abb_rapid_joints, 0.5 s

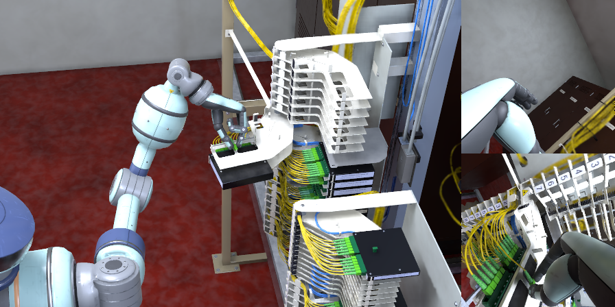R joints 77 5 25 86 -95 -111 -20, 423 -533 1109, -53 -11 -84, 16 -99 3, 0, tips 15 37 124, 16 57 125, 7 44 67, -10 41 60. L joints 41 35 -10 131 -127 49 -83, 513 113 1167, 21 -98 5, -96 -22 -20, 96, tips 15 12 123, 21 -106 124, 4 -106 125, -13 -107 122. Torso joints 274. Camera -992 -296 2306, 75 -12 -65, -15 -99 1
T_ROB_R: MoveAbsJ [77.4,5.3,25.0,85.9,-95.1,-111.0,-20.3], vmax, fine, tool0;
T_ROB_R: g_MoveTo 0.0;
T_ROB_R: Set_thumb [14.6,37.1,123.7];
T_ROB_R: Set_index [15.9,57.5,124.8];
T_ROB_R: Set_middle [6.8,43.5,67.3];
T_ROB_R: Set_ring [-10.1,41.3,60.0];
T_ROB_L: MoveAbsJ [40.6,35.4,-10.2,131.0,-126.9,49.2,-83.3], vmax, fine, tool0;
T_ROB_L: g_MoveTo 96.0;
T_ROB_L: Set_thumb [15.0,12.0,123.1];
T_ROB_L: Set_index [21.1,-105.6,124.2];
T_ROB_L: Set_middle [4.0,-106.2,125.3];
T_ROB_L: Set_ring [-12.6,-106.9,121.5];
Set_torso [274.4];

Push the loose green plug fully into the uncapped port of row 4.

T_ROB_R: MoveAbsJ [76.8,5.2,25.2,85.8,-94.7,-111.0,-19.6], vmax, fine, tool0;
T_ROB_R: g_MoveTo 0.3;
T_ROB_R: Set_thumb [14.8,39.7,122.9];
T_ROB_R: Set_index [15.9,54.7,123.9];
T_ROB_R: Set_middle [6.7,43.6,67.4];
T_ROB_R: Set_ring [-10.1,41.2,60.1];
